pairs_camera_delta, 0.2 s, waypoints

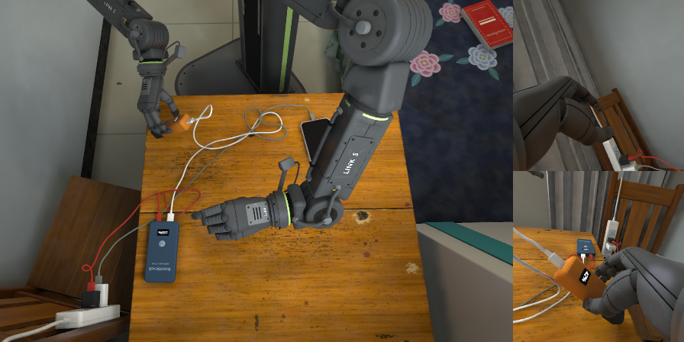R -202 -112 909, 42 66 62, -47 74 -48, 29, tips 13 18 105, 20 59 105, 5 60 106, -8 37 47, -18 35 43. L -91 76 673, -83 17 54, 54 -5 84, 18, tips 13 -19 105, 12 -61 106, 6 -36 62, -8 -34 55, -18 -33 50. Base. Camera 1551, 0 -34 -94

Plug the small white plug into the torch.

R: position x=+10 y=-4 z=+14 rotation rx=+6.3 ry=-17.8 rz=-5.3 grip=-14 thumb thumb_x=+2 thumb_y=+24 thumb_z=-7 index index_x=-1 index_y=-10 index_z=-3 middle middle_x=+0 middle_y=-13 middle_z=-5 ring ring_x=+0 ring_y=+0 ring_z=+0 little little_x=+0 little_y=+0 little_z=+0 | L: position x=-1 y=+1 z=-1 rotation rx=+0.2 ry=+0.2 rz=-0.1 grip=-1 thumb thumb_x=+0 thumb_y=+0 thumb_z=+0 index index_x=+0 index_y=+0 index_z=+0 middle middle_x=+0 middle_y=+0 middle_z=+0 ring ring_x=+0 ring_y=+0 ring_z=+0 little little_x=+0 little_y=+0 little_z=-1 | base forward=+0 left=+0 turn_left=+0.0
